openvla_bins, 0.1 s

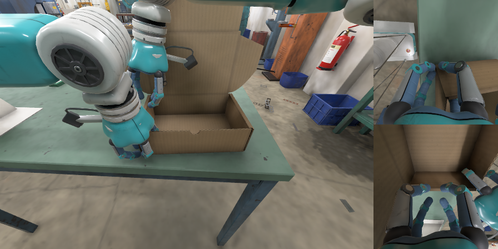R -101 -63 339, -24 75 61, -66 34 -67, 30, tips 0 -23 122, 21 0 123, 0 21 123, -18 0 123. L -103 57 314, -1 64 77, -73 -53 43, 12, tips 0 17 122, 11 0 123, 0 -9 123, -18 0 123. Base. Head 0 40. Camera 269, 0 -77 -64

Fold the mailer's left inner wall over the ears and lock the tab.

129 127 128 128 128 128 93 128 128 128 128 128 128 128 128 128 128 128 128 128 128 128 128 128 128 72 128 127 128 128 128 128 128 128 128 129 128 128 128 128 128 128 128
